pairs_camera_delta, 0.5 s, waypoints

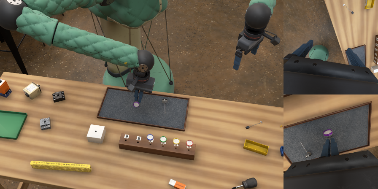R -15 20 1406, -10 71 70, -97 -22 9, 5. L 410 -141 1300, 3 63 78, -72 55 -42, 110. Camera 1165, -3 -63 -77

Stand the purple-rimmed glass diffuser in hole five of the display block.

R: position x=+1 y=+48 z=-78 rotation rx=-26.7 ry=-4.4 rz=+19.6 grip=+1 | L: position x=+1 y=+1 z=+0 rotation rx=+0.0 ry=+0.0 rz=+0.0
